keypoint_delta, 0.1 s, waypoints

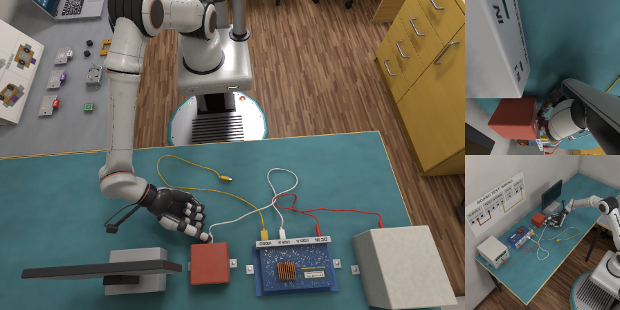R -112 789 116, 84 5 -55, 9 97 23, 0, tips 16 60 174, 25 82 178, 9 64 89, -15 62 79, -31 59 72. Base. Camera 841, -4 90 44, 100 4 0

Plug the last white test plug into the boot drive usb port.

R500501504500498500500498499t508523491i503473488m500500500r500500499l500500500 B500500500
